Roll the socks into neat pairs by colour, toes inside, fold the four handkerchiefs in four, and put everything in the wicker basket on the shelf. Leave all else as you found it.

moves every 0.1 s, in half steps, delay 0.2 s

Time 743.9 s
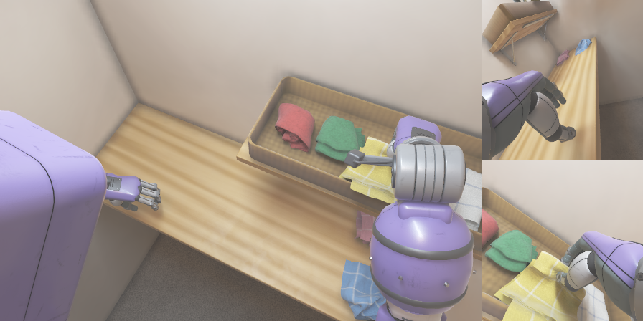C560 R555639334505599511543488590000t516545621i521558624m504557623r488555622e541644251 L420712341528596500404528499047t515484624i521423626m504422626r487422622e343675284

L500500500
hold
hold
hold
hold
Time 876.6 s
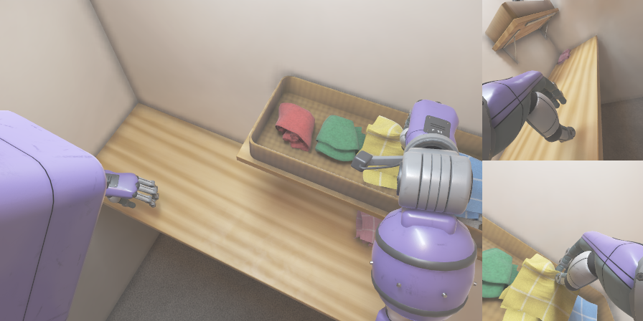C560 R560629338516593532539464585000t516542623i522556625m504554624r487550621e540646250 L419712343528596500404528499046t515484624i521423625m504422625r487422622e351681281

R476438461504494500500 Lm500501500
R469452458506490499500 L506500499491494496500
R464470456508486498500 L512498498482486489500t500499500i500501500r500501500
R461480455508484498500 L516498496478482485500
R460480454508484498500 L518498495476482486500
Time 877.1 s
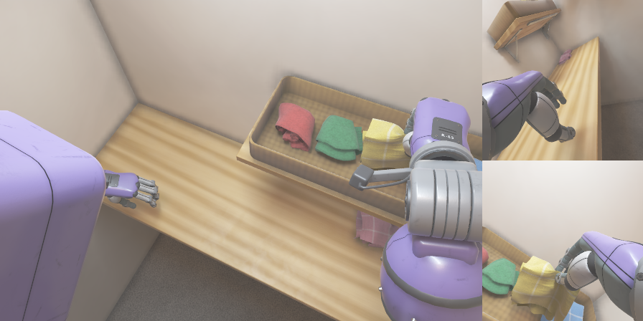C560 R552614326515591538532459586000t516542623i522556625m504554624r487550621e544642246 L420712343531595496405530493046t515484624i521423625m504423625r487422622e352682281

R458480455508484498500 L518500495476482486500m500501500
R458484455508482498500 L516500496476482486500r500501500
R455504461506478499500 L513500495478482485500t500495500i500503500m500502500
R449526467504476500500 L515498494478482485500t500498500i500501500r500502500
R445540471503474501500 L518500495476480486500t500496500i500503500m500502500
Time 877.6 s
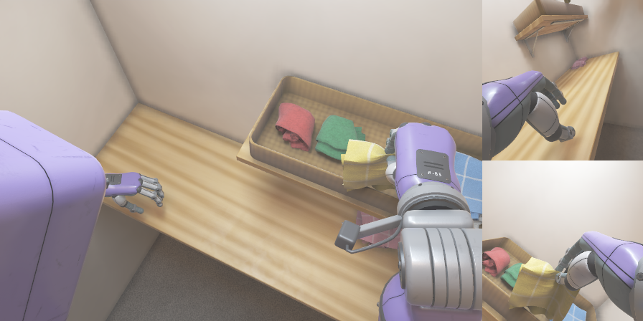C560 R542610316511588546520453586000t516542623i522556625m504554624r487550621e545644241 L424711341543589484411538473044t515483624i521424625m504424625r487423622e355684278

R448540472503474501500m500496499 L516500496476482486500t500501500i500501500m500501500
R448542472503474501500 L515500494478482485500i499500500
R446546473502474499500 L515500494478482485500t500501500i500499500r500501500
R447556486500480500500i499490496 L517500493476482486500
R451568502496486500500 L516500496476482486500i500501500e525512475
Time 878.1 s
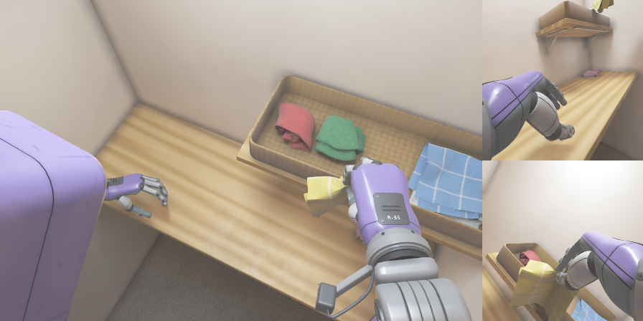C560 R528619309501587550500450587000t516542623i522556625m504553625r487550621e541655233 L429711340557578475423541451040t515481624i521426625m504426625r487425622e359687273

R454574512494490501500 L515500494476482486500t500499500i500501500m500501500
R454574512493490499500 L515500494478482485500t500499500r500501500
R451578511495488498500 L517500493478480485500t500495500i500503500m500502500
R451576511495490498500e454546480 L517502493476482486500t500499500i500501500m500501500r500501500
R451578511496490500500e450544480 L517502493476482486500t500496500i500503500m500502500e509502475
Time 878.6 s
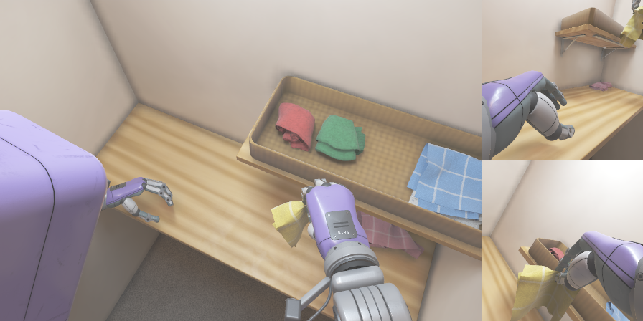C560 R516637309495588547490453588000t516542623i522556625m504553625r487550621e532667228 L433710338571564470438538431039t515480624i521427625m504426625r487426622e365689267

R452574513496492500500e455538482 L515500494476482486500t500499500i500501500m500501500r500501500e493498476
R452568520490496499500e464530497 L516502491476480486500t500501500i500499500e487496477
R453558526487502498500 L516500491478482485500t500501500i500499500r500501500e487496477
R454552533486506499500 L517500493478482485500r500501500e498498476
R452556534486508499500 L517502493476482486500i500501500r500501500e500498475
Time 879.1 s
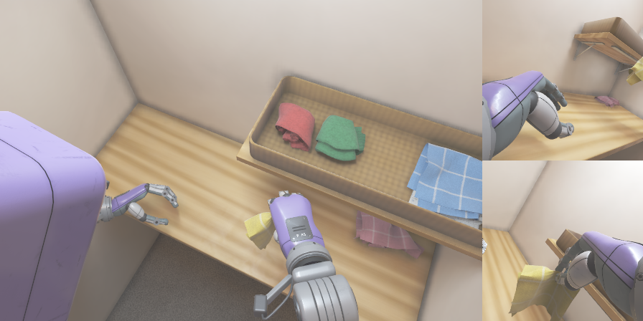C560 R502657314494591540484460590000t516542623i522556625m504553625r487550621e520678225 L438709336584546472456527414035t515478624i521428625m504428625r487427622e365689260

R451552532486508499500 L518500492476482486500t500499500m500501500e496496477
R453552531485508497500 L516502491478482485500t500499500m500501500r500501500e488494479
R454554533485508497500 L516502491478482485500t500495499i500503499e487494482
R455552530487506498500 L517500490476480486500t500499500i500501500m500501500r500501500e489494481
R470532519493504499500 L517500490476480486500t500496500i500503500m500501500r500501500e499496478
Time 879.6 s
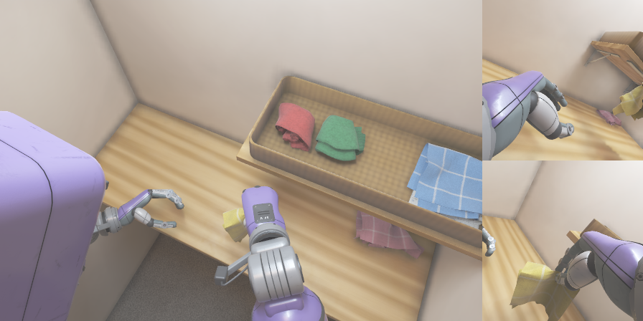C560 R490671322497596528490472596000t516542623i522556625m504553625r487550621e511682234 L443709334593529478473513404032t515477624i521429625m504429625r487428622e364688255

R490510506 L516500491479484487500t501492498i500505499m500503499e502498478
R500500500 L510500494487490489500t500501500i500499500m500501500e500500488
L505500497495496496500i500498500e498500497
hold
Lm500499500
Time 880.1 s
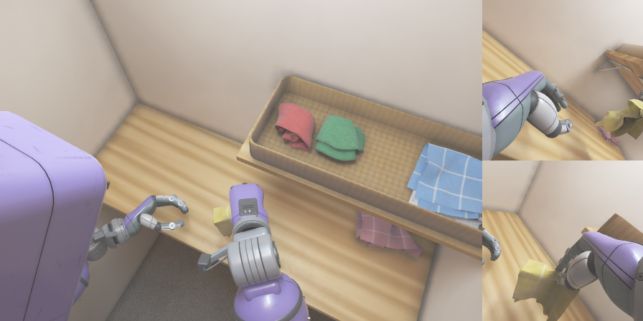C560 R486675324498597524492476597000t516542623i522556625m504553625r487550621e508684236 L446709333597517486486500401028t515474624i521431625m504431625r487429622e363688251

hold
hold
hold
hold
hold
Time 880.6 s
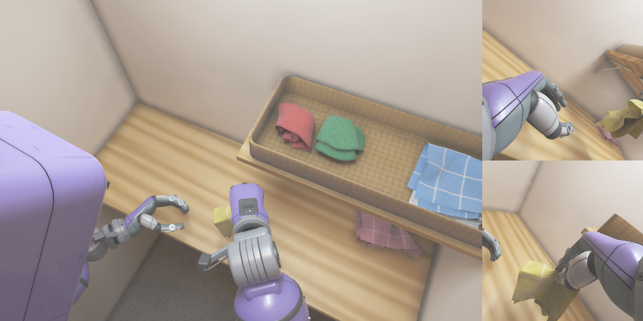C560 R486675324498597525492475597000t516542623i522556625m504553625r487550621e508684236 L446709333597518486485500401031t515476624i521430625m504430625r487429622e363688251

hold
hold
hold
hold
hold
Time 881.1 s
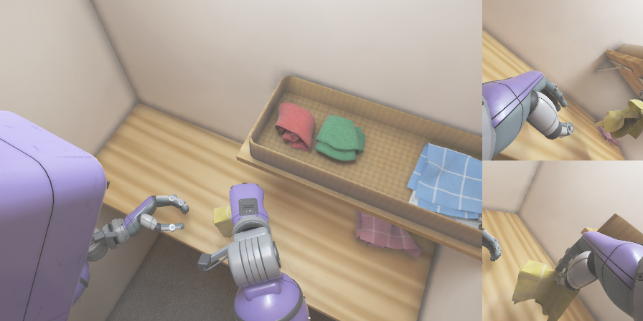C560 R486675324498597525492475597000t516542623i522556625m504553625r487550621e508684236 L446709333597518486485500401031t515476624i521430625m504430625r487429622e363688251

hold
hold
hold
hold
hold
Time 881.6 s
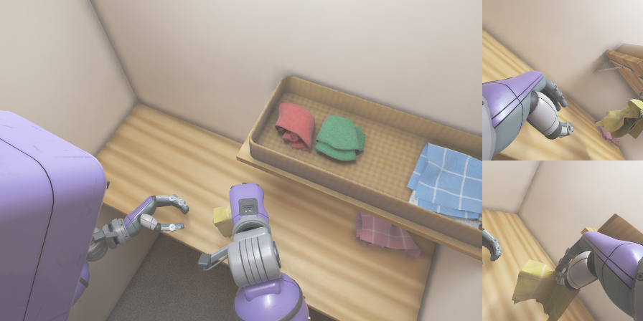C560 R486675324498597525492475597000t516542623i522556625m504553625r487550621e508684236 L446709333597518486485500401031t515476624i521430625m504430625r487429622e363688251

hold
hold
hold
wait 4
Le473492517
Le444484536
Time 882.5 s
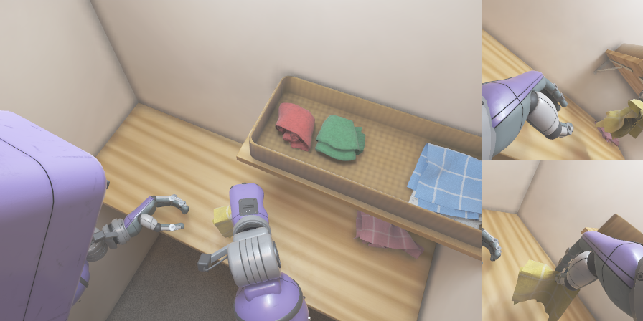C560 R486675324498597525492475597000t516542623i522556625m504553625r487550621e508684236 L446709333597518486485500401031t515476624i521430625m504430625r487429622e363688251

Le433478549
Le444478548
Le454478544
Le463480539
Le471482535
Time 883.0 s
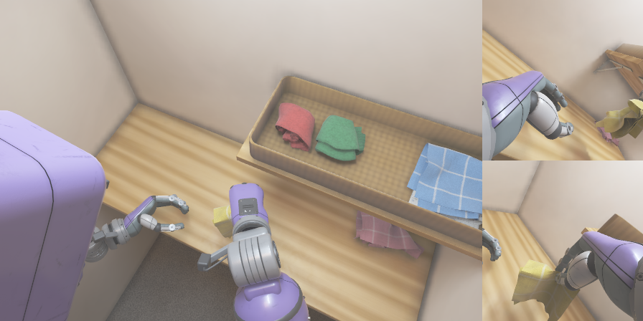C560 R486675324498597525492475597000t516542623i522556625m504553625r487550621e508684236 L446709333597518486485500401031t515476624i521430625m504430625r487429622e350683261

Le477484529
Le481486527
Le484488525
Le487488521
R498496501500502500500 L502498499499498498500
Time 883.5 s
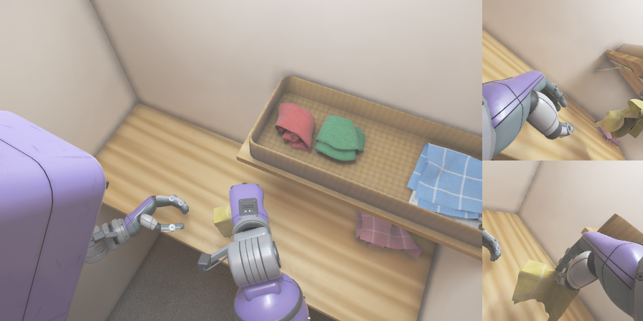C560 R486675324498597524492475597000t516542623i522556625m504553625r487550621e508684236 L446709333597518486485500401031t515476624i521430625m504430625r487429622e344679269

R493488504502512499500 L506496499500492491500
R488476507504520500500 L511494496499486487500
R484470509506522499500 L513494495500484484500
R485472511504522500500 L514492497500484484500
R485472511504522500500 L514494497500484484500e564528434
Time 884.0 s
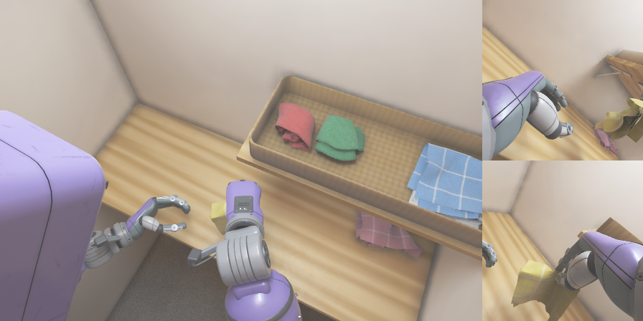C560 R485672325501596527501473596000t516542623i522556625m504553625r487550621e506684239 L448708332599512492492501400031t515476624i521430625m504430625r487429622e347681265

R485470511504524500500e493490541 L516492496502484483500e573526429
R486472508503522498500e507482542 L515494494500484484500e576520435
R487472510505522497500e514476545 L516490496500482484500
R485472511504522500500e510476547 L516494496500482484500
R484472509504524500500e509472548 L515494494502484483500
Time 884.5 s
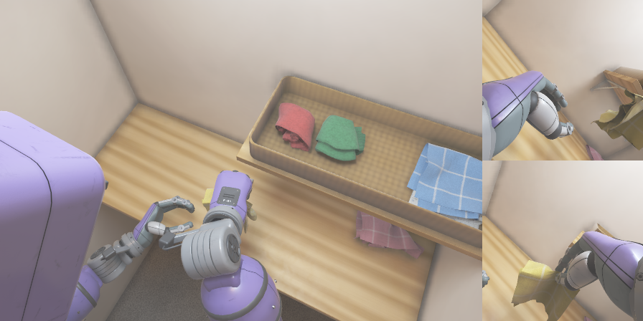C560 R481665328507595529519470593000t516542623i522556625m504553625r487550621e503682249 L452705332600497506506501400031t515476624i521430625m504430625r487429622e362687249

R484472509504524500500e502472549 L515492494502484483500
R487476510504520500500e494478542 L514492497500486484500e550500474
R492486507 L509496500500492491500e524500489
R497494502 L503498501e504500500
hold
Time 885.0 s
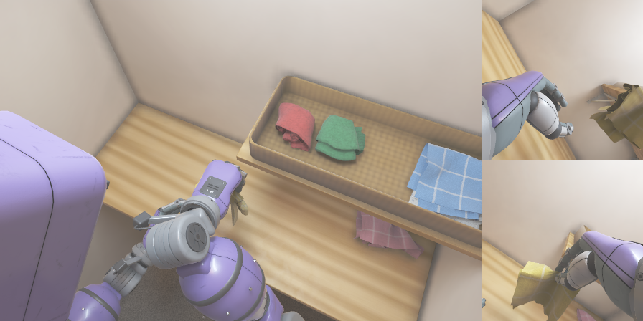C560 R478658330513594532536466587000t516542623i522556625m504553625r487550621e504676261 L455703331597483519520500402031t515476624i521430625m504430625r487429622e379688239

hold
hold
hold
hold
R500500500502502499500
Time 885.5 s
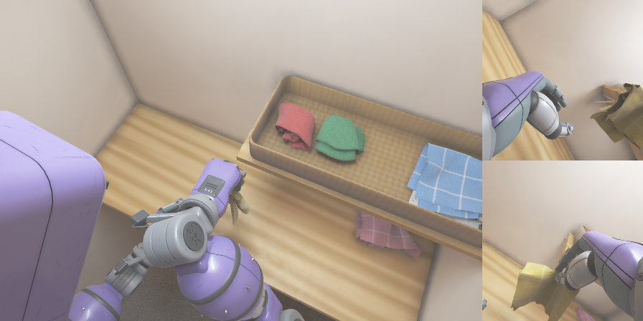C560 R478658330513594531536466587000t516542623i522556625m504553625r487550621e503675261 L455703331597483520520500402031t515476624i521430625m504430625r487429622e380688239

hold
R500500500500500500500
hold
hold
hold
